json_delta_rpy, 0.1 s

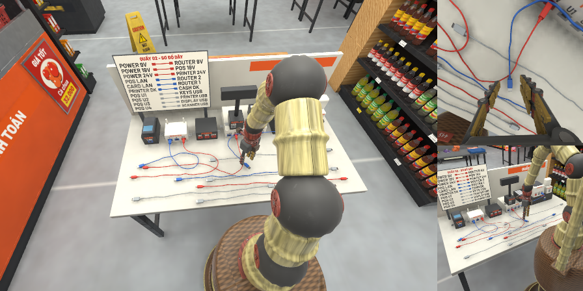R 486 -170 860, 1 0 -100, 34 -94 0, 50. Base. Camera 45 163 1734, 54 -21 -82, -36 -93 0

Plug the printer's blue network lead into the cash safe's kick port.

{"arm": {"position": {"x": 0.0, "y": -0.1, "z": -2.8}, "rotation": {"roll": -0.1, "pitch": 0.3, "yaw": -0.3}}}
